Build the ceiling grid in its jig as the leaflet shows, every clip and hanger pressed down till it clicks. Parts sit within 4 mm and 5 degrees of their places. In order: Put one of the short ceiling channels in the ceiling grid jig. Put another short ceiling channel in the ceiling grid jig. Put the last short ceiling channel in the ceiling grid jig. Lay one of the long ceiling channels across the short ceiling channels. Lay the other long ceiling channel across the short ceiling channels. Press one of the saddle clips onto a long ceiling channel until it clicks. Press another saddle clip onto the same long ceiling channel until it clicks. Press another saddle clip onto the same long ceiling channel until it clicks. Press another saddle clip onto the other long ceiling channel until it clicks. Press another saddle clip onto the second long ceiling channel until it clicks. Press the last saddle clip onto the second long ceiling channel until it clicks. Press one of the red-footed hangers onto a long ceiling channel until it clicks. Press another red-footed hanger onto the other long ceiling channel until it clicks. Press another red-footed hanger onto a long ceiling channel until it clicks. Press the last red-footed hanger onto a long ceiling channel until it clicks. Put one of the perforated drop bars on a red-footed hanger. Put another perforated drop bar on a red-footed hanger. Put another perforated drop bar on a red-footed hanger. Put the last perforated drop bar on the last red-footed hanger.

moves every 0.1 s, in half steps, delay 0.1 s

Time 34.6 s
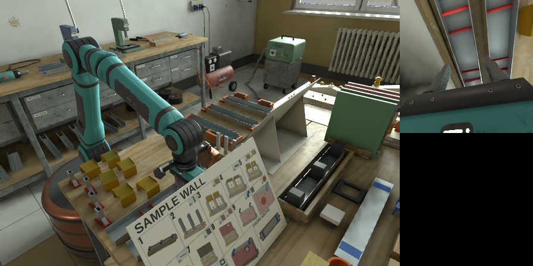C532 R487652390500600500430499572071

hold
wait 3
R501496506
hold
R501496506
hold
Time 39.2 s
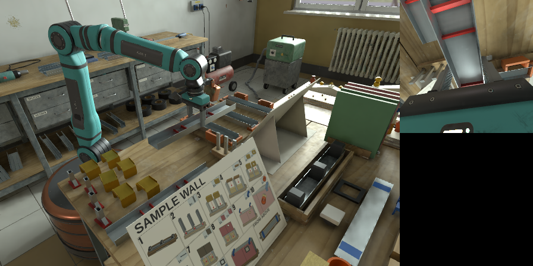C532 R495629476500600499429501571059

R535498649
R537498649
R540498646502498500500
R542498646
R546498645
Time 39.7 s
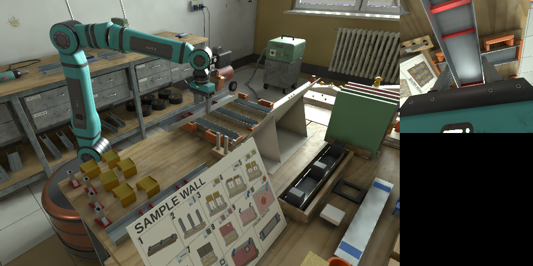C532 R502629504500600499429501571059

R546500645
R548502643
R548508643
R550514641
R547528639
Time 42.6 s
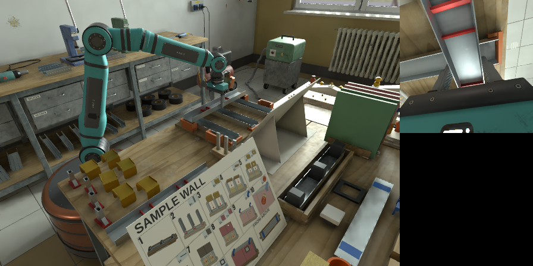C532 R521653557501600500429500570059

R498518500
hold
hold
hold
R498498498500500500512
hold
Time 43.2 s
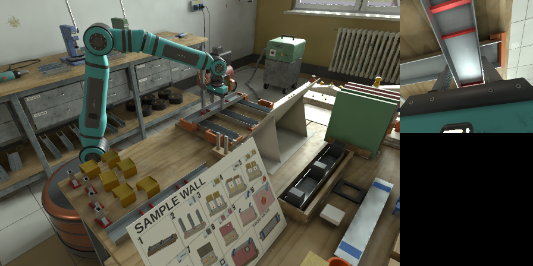C532 R521656557501600500429500570059

hold
hold
R498496500
R498482500
R498464498
R493446493
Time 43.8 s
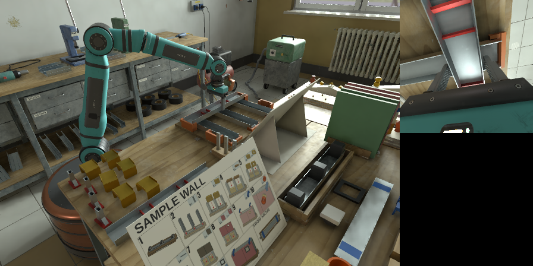C532 R521654557500600500429500570071

R486438482
R468446456
R449460430
R432476404
R420484387
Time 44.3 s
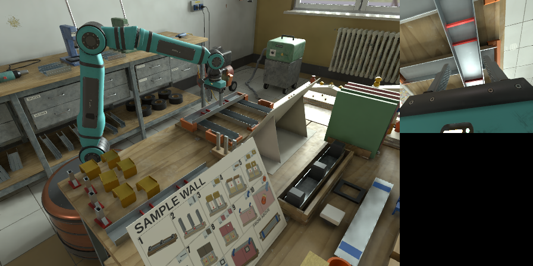C532 R515646548501600500429500570071

R415490380
R412494376
R414498374
R416500373
R420500371
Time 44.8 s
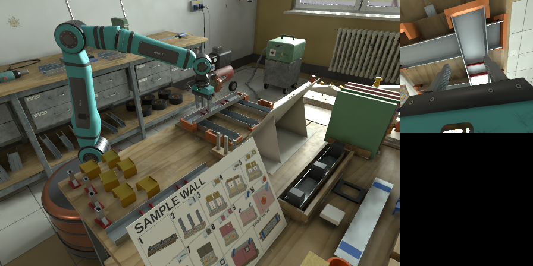C532 R498645525501600501429500570071

R423500368
R427500364
R432500361
R438500361
R444500358498502502500
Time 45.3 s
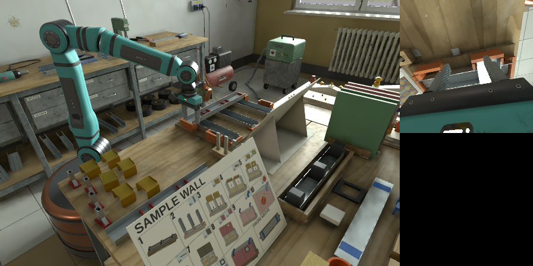C532 R486645502501600501429500570071

R450500355
R456500354
R463500351
R467500351
R473500350
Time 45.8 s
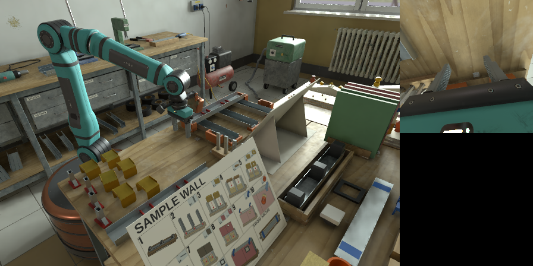C532 R476646471500600501429499571071

R479500349
R485500349
R489502346
R493500346
R497502345
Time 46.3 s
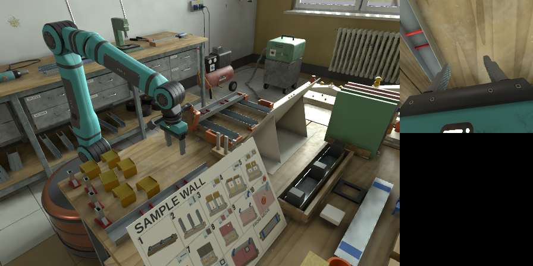C532 R473646442500600501429499571071

R499504347
R501506349
R501512359
R501516375498502500500
R501524407
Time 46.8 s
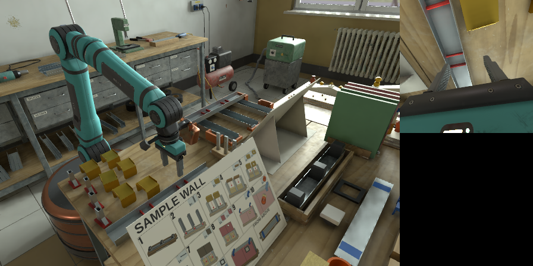C532 R473648414500600501429499571071

R501530441
R499524474
R499514490
hold
hold
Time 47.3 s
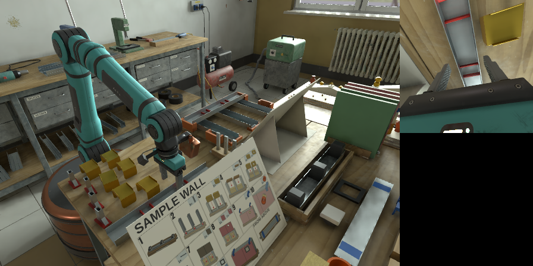C532 R472652406500600501430500571071

R500498502
hold
hold
hold
R500498504
R501498506
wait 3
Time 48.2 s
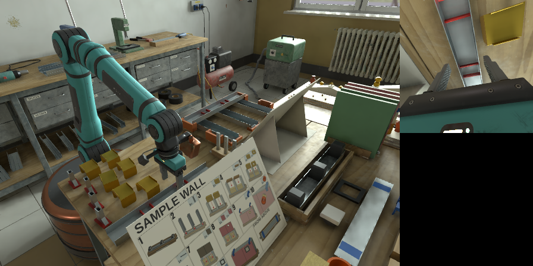C532 R473653407500600500430500571071

hold
R498510502
R498526502
R498550502
R498564502
R500566502498500498500
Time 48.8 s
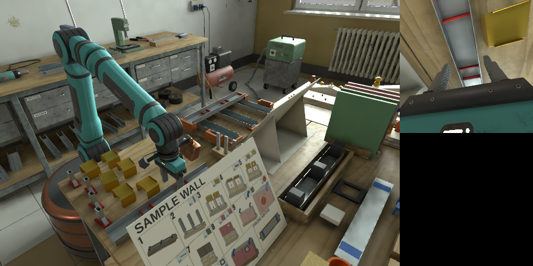C532 R473659407500600500430500571071

R500556502
R498536502
hold
hold
R498498502500500500460
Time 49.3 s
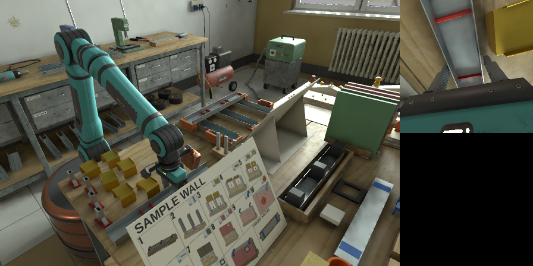C532 R473666407500600500430501571071

R500496502500500500460
R500496502500500500460
R500498502500500500490
R500494502500498500490
R498480502500498500490
R500460502
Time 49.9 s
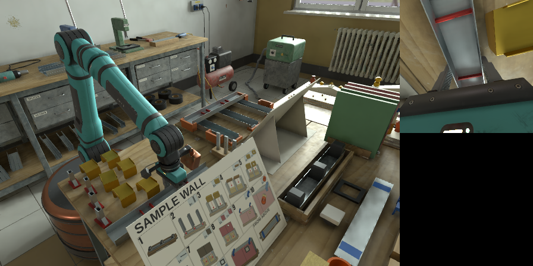C532 R473666407500600500430500571059

R501426506
R503398512
R511374527
R518364544
R529370569
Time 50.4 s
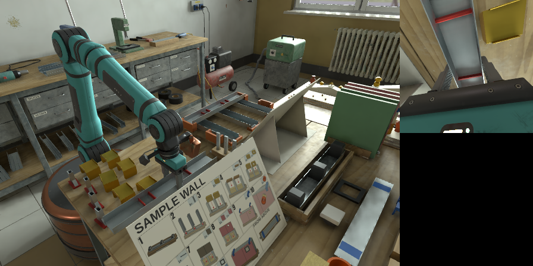C532 R474648410500600500429500571059

R537384590
R546408611
R554430624
R557454634
R560472640
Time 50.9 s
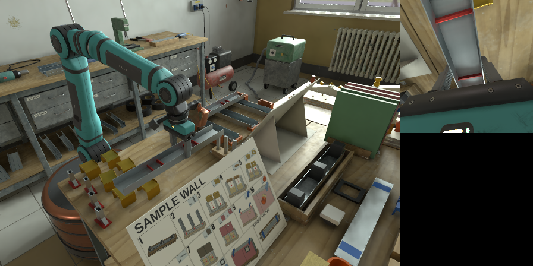C532 R483631430500600499429500571059

R562484641
R564492643
R566496641
R570498641
R573498638
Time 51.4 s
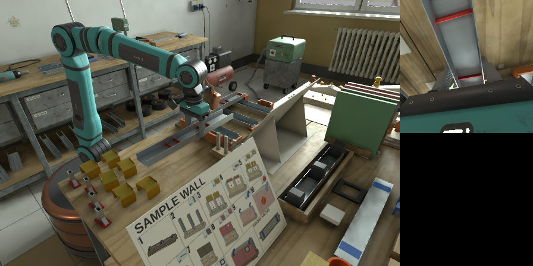C532 R496629456500600499429501571059

R577498636
R581498633502498500500
R583500631
R586500628
R590498626
